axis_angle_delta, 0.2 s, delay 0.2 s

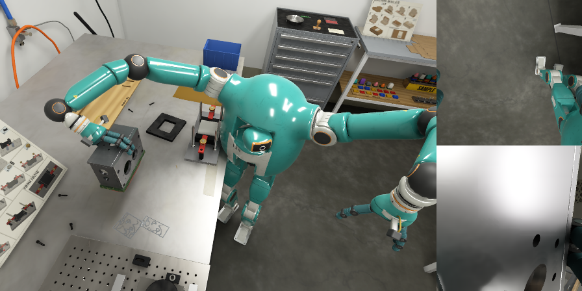R 487 -335 1121, -24 71 -66, -22 63 75, 5, tips 0 21 115, 12 44 146, -12 44 146. L 355 434 1192, 0 1 -100, 0 -100 -1, 126, tips 0 75 145, 12 -74 147, -12 -74 147. Base. Camera 815 178 1804, -60 -28 -75, -50 86 8

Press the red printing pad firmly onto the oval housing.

right position: -0.3 0.0 0.5; rotation: -0.85 -0.53 0.01 0.5; gripper: 0.0; thumb: 0.0 1.0 -1.6; index: 0.0 -0.5 0.0; middle: 0.0 -0.5 0.0
left position: -0.3 0.1 0.1; rotation: -0.37 -0.93 -0.01 0.2
base: -6.8 1.2 -3.9
